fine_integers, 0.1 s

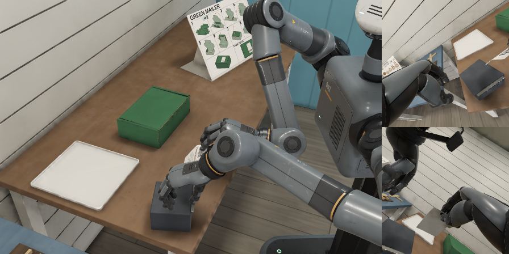R 486 81 995, 77 -17 -62, 60 -14 79, 0, tips 16 43 123, 24 54 125, 6 55 124, -13 49 120. L 553 230 961, 6 -2 -100, -98 17 -6, 31, tips 17 -23 124, 26 -71 125, 6 -71 124, -15 -71 121. Base. Camera 560 905 1682, -3 -80 -60, -100 3 1
48571,8056,99518,18271,14610,7073,0,1636,4272,12261,2407,5359,12466,560,5532,12413,-1275,4883,11976,55318,23036,96117,-20052,23766,-781,3077,1699,-2348,12372,2568,-7056,12452,560,-7094,12445,-1475,-7115,12097,0,0,0

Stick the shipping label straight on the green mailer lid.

48627,7934,99512,18383,14509,7110,30,1880,5738,11696,2307,4162,11966,560,4923,12117,-1314,4858,11966,55344,22978,96127,-20047,23760,-745,3096,1704,-2319,12377,2558,-7057,12399,560,-7152,12450,-1492,-7123,12075,1994,-92,-1004
